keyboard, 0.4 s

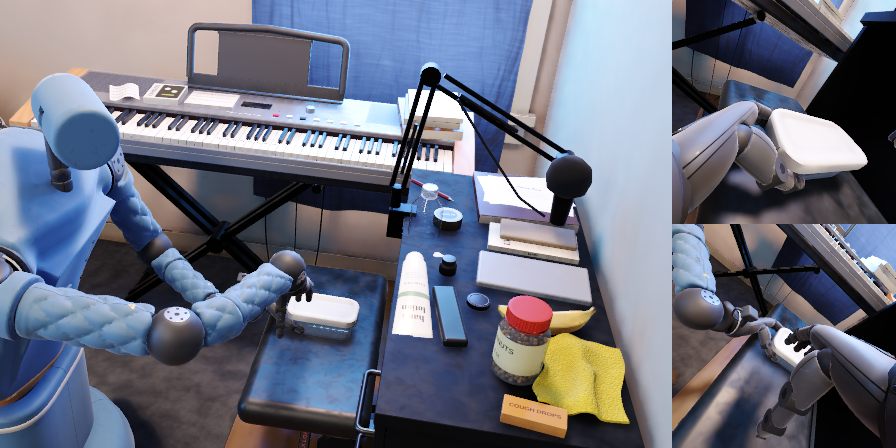R -49 962 1231, 0 100 0, 16 0 99, 96, tips 17 -20 118, 30 113 119, 6 114 121, -19 114 117. L -16 1079 1374, 89 44 -14, -16 0 -99, 72, tips 17 -3 124, 28 -92 125, 6 -91 125, -13 -41 60. Camera 1568, 3 51 86, 100 -6 0

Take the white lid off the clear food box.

R> d6 f16 w54 L> a27 r1 s20 x15 ring 0 -1 -1
